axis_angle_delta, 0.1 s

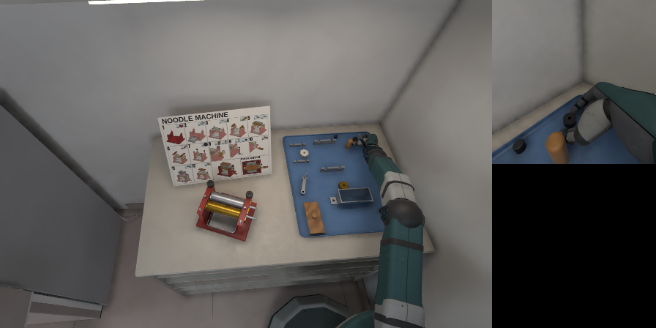R 619 -620 18, 71 -4 -71, -6 -100 0, 23, tips 15 20 124, 15 73 126, 7 44 74. Base. Camera 306 237 1012, 43 -31 -85, -58 -81 0

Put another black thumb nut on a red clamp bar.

position: 0.0 0.0 0.0; rotation: 0.33 -0.48 0.81 0.1; gripper: 1.5; thumb: 0.0 0.5 0.0; index: 0.0 -0.6 0.0; middle: 0.0 -0.1 -0.1
base: 0.0 0.0 0.0
